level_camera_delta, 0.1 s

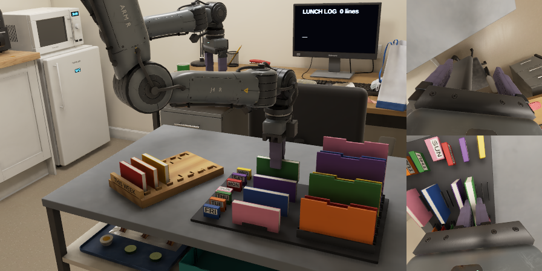R 171 478 1028, 0 100 0, 44 -1 90, 13. L 31 362 1563, 0 100 0, -42 0 91, 94. Base. Camera 1410, -1 36 93, 100 4 0

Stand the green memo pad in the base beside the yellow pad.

R478466511500505501496 L500500500
